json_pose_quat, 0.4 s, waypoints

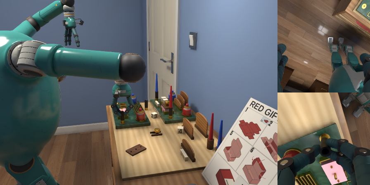R 374 -214 85, 0 0 -100, -67 74 0, 7, tips 0 -12 144, 12 12 145, -12 11 145. L 358 254 383, 0 -1 -100, 0 -100 1, 126, tips 0 75 145, 12 -74 147, -12 -74 147. Base. Camera -181 -1047 507, 59 75 -31, 78 -62 -3
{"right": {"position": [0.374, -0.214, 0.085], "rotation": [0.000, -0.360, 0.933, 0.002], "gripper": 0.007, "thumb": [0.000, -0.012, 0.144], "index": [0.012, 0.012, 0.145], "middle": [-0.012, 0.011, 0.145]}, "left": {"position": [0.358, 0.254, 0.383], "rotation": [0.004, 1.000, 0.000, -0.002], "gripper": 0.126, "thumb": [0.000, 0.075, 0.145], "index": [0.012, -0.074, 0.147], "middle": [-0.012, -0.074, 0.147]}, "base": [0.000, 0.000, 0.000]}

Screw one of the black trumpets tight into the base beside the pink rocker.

{"right": {"position": [0.371, -0.214, 0.085], "rotation": [-0.003, 0.078, 0.997, 0.004], "gripper": 0.000, "thumb": [0.000, 0.007, 0.135], "index": [0.012, -0.002, 0.139], "middle": [-0.012, -0.002, 0.140]}}
